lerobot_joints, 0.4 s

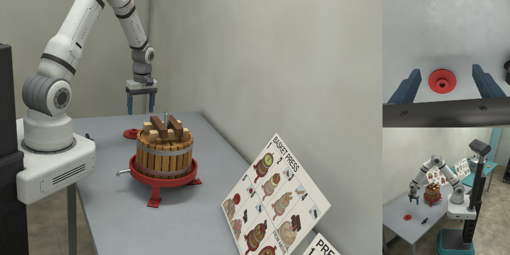R joints -4 33 114 0 34 121, 539 32 905, -1 0 -100, -89 45 1, 78. Torso joints 530. Base. Camera -878 -1115 1629, 77 50 -39, 57 -82 8
{"j1.pos": -3.9, "j2.pos": 32.6, "j3.pos": 114.1, "j4.pos": -0.4, "j5.pos": 33.8, "j6.pos": 121.1, "grip.pos": 71, "t1.pos": 530.4, "forward.pos": 0.0, "left.pos": 0.0, "turn_left.pos": 0.0}

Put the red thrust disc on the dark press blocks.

{"j1.pos": -10.4, "j2.pos": 44.2, "j3.pos": 101.3, "j4.pos": -0.3, "j5.pos": 34.7, "j6.pos": 124.9, "grip.pos": 71, "t1.pos": 530.4, "forward.pos": -0.1, "left.pos": 0.0, "turn_left.pos": 0.0}
